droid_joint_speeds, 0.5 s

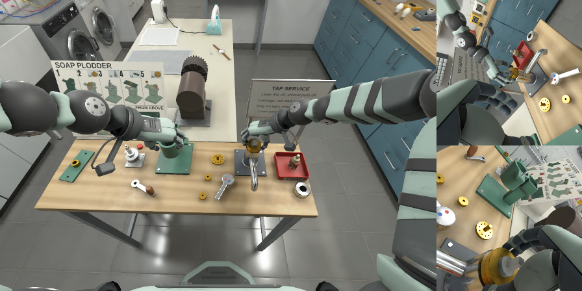R joints 129 18 12 98 -18 -21 -70, 524 -123 121, 1 1 -100, 36 93 2, 48, tips 13 9 105, 20 70 106, 6 69 105, -9 34 55. L joints 169 27 12 132 -4 -15 -79, 415 128 260, 28 7 -96, -24 97 0, 40, tips 13 -13 105, 20 -65 105, 5 -66 105, -8 -33 55. Torso joints 821. Base. Head 0 53. Camera 129 0 645, 60 0 -80, 0 -100 0

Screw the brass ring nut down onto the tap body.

[-0.04, -0.01, -0.01, -0.10, -0.07, -0.17, -0.12, 0.64, 0.001, 0.022, -0.003, -0.002, -0.011, -0.002, 0.000, -0.011, -0.002, 0.000, 0.001, -0.003, 0.00, 0.00, 0.00, 0.00, 0.00, 0.00, 0.00, 0.50, 0.000, 0.000, 0.000, 0.000, 0.000, 0.000, 0.000, 0.000, 0.000, 0.000, 0.000, 0.000, 0.000, 0.000, 0.000, 0.000, 0.00, 0.00]
